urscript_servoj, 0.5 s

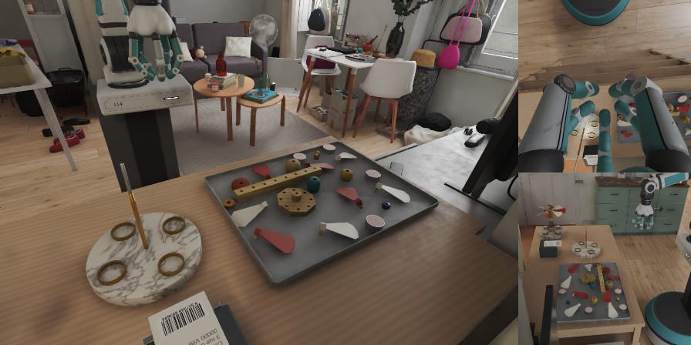R joints -10 -4 111 0 72 -26, 467 69 246, 1 0 -100, 82 58 1, 32, tips 0 -26 144, 22 -7 143, 14 19 143, -13 19 143, -22 -7 143. Torso joints 580. Base. Camera 1211 -16 431, -74 37 -56, 43 90 3
servoj([-0.1668, -0.0622, 1.9392, 0.0010, 1.2610, -0.4462])
rq_move(203)
set_thumb([0.000, -0.026, 0.144])
set_index([0.022, -0.007, 0.143])
set_middle([0.014, 0.019, 0.143])
set_ring([-0.013, 0.019, 0.143])
set_little([-0.022, -0.007, 0.143])
set_torso([0.580])
set_base([0.000, 0.000, 0.0000])

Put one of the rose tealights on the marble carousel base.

servoj([-0.1673, -0.0602, 1.9359, 0.0005, 1.2637, -0.4455])
rq_move(178)
set_thumb([0.000, -0.032, 0.146])
set_index([0.031, -0.010, 0.146])
set_middle([0.019, 0.026, 0.147])
set_ring([-0.019, 0.026, 0.147])
set_little([-0.031, -0.010, 0.146])
set_base([0.101, 0.045, 0.0601])
